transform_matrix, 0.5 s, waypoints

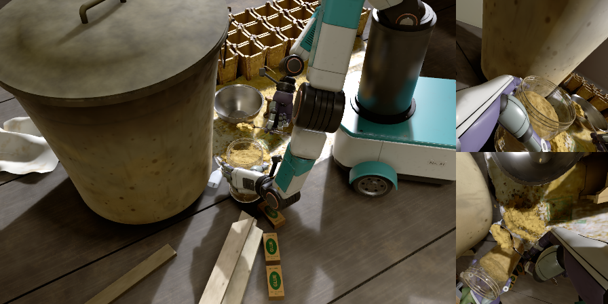R 337 97 141, 9 99 -12, 7 -12 -99, 0, tips 17 41 121, 24 54 121, 6 54 122, -8 29 64, -17 31 56. L 387 253 134, 15 -89 -44, -98 -19 6, 93, tips 11 11 120, 22 -113 114, 3 -106 122, -13 -105 119, -28 -97 101. Camera 183 1193 1204, 18 -67 -72, -98 -22 -4
right matrix: 0.993 0.073 0.095 0.337 -0.085 -0.123 0.989 0.097 0.083 -0.990 -0.116 0.141; gripper: 0.000; thumb: 0.017 0.041 0.121; index: 0.024 0.054 0.121; middle: 0.006 0.054 0.122; ring: -0.008 0.029 0.064; little: -0.017 0.031 0.056
left matrix: 0.137 -0.980 0.146 0.387 -0.424 -0.191 -0.885 0.253 0.895 0.059 -0.442 0.134; gripper: 0.093; thumb: 0.011 0.011 0.120; index: 0.022 -0.113 0.114; middle: 0.003 -0.106 0.122; ring: -0.013 -0.105 0.119; little: -0.028 -0.097 0.101

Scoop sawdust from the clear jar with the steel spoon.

right matrix: 1.000 -0.006 0.012 0.309 -0.013 -0.131 0.991 0.155 -0.005 -0.991 -0.131 0.204; thumb: 0.018 0.053 0.116; index: 0.022 0.046 0.118; middle: 0.006 0.051 0.120; ring: -0.008 0.029 0.063; little: -0.016 0.031 0.057
left matrix: 0.138 -0.979 0.151 0.387 -0.425 -0.196 -0.883 0.254 0.894 0.058 -0.444 0.135; gripper: 0.092; thumb: 0.012 0.007 0.120; index: 0.022 -0.114 0.114; middle: 0.004 -0.098 0.124; ring: -0.012 -0.104 0.119
